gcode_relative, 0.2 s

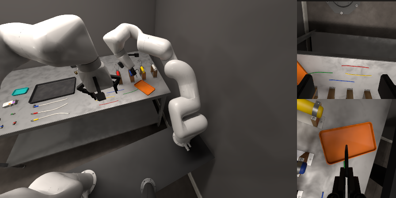R 580 -160 158, -23 -37 -90, -93 -20 32, 3. L 317 42 291, 0 0 -100, 0 100 0, 89. Camera -34 -28 647, 55 -23 -81, -39 -92 0

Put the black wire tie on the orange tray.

T1 G91 G1 X-18.9 Y-6.0 Z-18.0 A-0.8 B6.7 C4.3 S0.0
